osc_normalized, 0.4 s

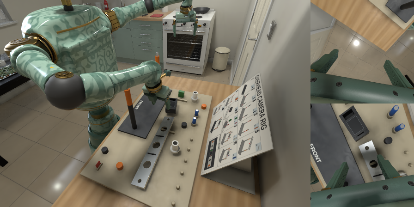R 459 -32 148, 8 27 -96, 98 -17 4, 70. L 435 452 323, -1 7 -100, -94 -35 -1, 110. Base. Camera 677 -558 632, -33 69 -64, 92 38 -5

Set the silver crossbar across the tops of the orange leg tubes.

[0.141, -0.500, -0.282, -0.111, -0.012, 0.168, -0.27, 0.000, 0.000, 0.000, 0.000, 0.000, 0.000, -1.00, 0.000, 0.000, 0.000]
